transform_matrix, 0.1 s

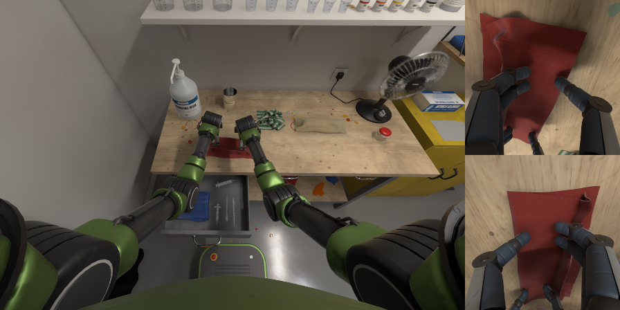R 672 -54 927, -2 0 -100, -100 -2 2, 35, tips 0 -27 145, 12 25 146, -12 25 146. L 698 94 928, -2 0 -100, 100 7 -2, 34, tips 0 26 145, 12 -25 146, -12 -25 146. Base. Head 0 58. Camera 104 0 1725, 53 0 -85, 0 -100 0
right matrix: 0.017 -1.000 -0.018 0.672 -1.000 -0.017 0.002 -0.054 -0.002 0.018 -1.000 0.927; gripper: 0.035; thumb: 0.000 -0.027 0.145; index: 0.012 0.025 0.146; middle: -0.012 0.025 0.146
left matrix: -0.069 0.997 -0.018 0.698 0.998 0.069 -0.001 0.094 0.001 -0.018 -1.000 0.928; gripper: 0.034; thumb: 0.000 0.026 0.145; index: 0.012 -0.025 0.146; middle: -0.012 -0.025 0.146
base: 0.000 0.000 0.000
head: 0.001 1.013

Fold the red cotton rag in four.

right matrix: 0.017 -1.000 -0.018 0.672 -1.000 -0.017 0.002 -0.054 -0.002 0.018 -1.000 0.925; thumb: 0.000 -0.026 0.145; index: 0.012 0.026 0.147; middle: -0.012 0.025 0.147
left matrix: -0.069 0.997 -0.018 0.699 0.998 0.069 -0.001 0.094 0.000 -0.018 -1.000 0.925
